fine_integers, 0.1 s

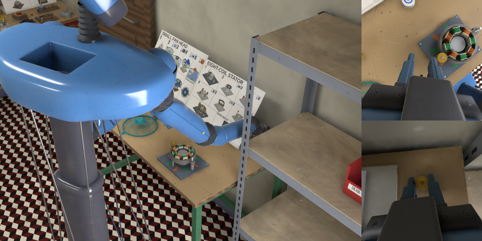R 732 -426 34, 64 -19 -74, -29 -96 0, 26. L 496 -19 136, 19 -51 -84, -93 -36 0, 30. Base. Camera -1036 -933 1403, 71 40 -57, 49 -87 0
73240,-42625,3388,28121,-4146,10769,2644,49586,-1941,13558,22505,-15513,6724,2976,0,0,0

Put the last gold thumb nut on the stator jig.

71345,-41858,5339,27994,-4219,10802,43,49522,-1939,13578,22503,-15513,6732,2976,4,9,3
